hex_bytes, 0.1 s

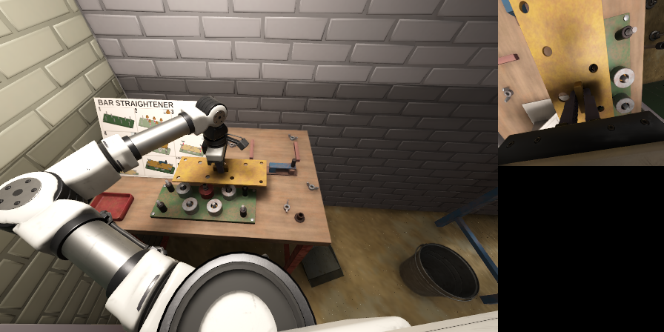R -97 500 419, 0 100 -1, -6 -1 -100, 12. Base. Camera 627, 0 76 65, 100 0 0

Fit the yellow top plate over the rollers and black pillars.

7F380381A800800800FF9800800800
